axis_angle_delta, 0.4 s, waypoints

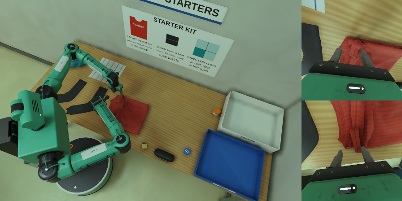R 385 142 913, 5 -2 -100, 79 -61 6, 60. L 529 313 911, 5 -5 -100, 79 -61 7, 60. Base. Camera 508 -555 2303, 17 45 -88, 95 -30 3

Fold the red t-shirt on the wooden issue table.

right position: 0.1 0.1 0.7; rotation: 0.60 0.80 -0.01 4.2
left position: 0.0 -0.1 0.6; rotation: 0.66 0.75 0.00 3.9
base: 0.0 0.0 0.0
